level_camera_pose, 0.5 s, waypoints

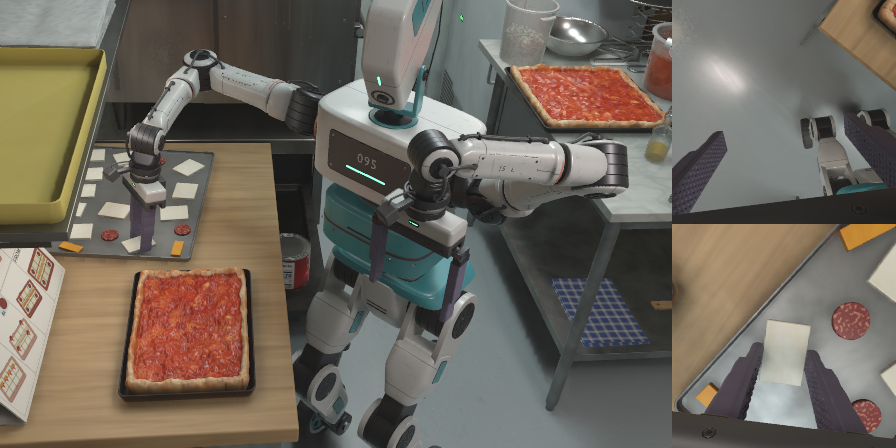R -378 1095 1398, -12 99 -8, -58 0 82, 46. L 176 810 933, 0 100 0, -78 0 63, 128. Base. Camera 1114, 4 59 81, 100 -7 0
R405774600488599492442500582046 L544703483500600500422500563128 B500500500

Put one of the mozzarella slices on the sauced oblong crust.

R407762594489599491434500575045
